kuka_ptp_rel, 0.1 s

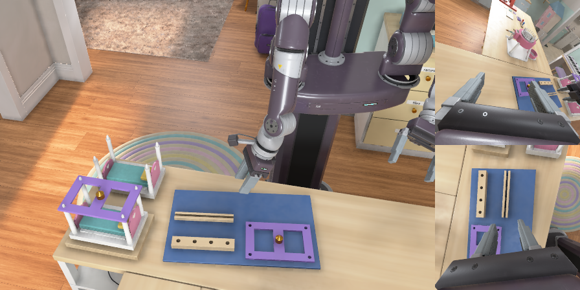R joints 16 5 55 98 -57 25 -59, 367 -350 157, 3 -38 -92, -100 -9 0, 44. L joints -2 -5 49 119 -44 -45 -144, 450 69 268, 67 -52 -53, -41 -85 32, 94. Torso joints 727. Base. Camera 1100 -484 1007, -72 6 -69, 8 100 0

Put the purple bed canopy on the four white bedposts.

R: PTP_REL {A1 -2.94, A2 3.59, A3 -1.48, A4 -2.76, A5 2.14, A6 1.13, A7 0.06}
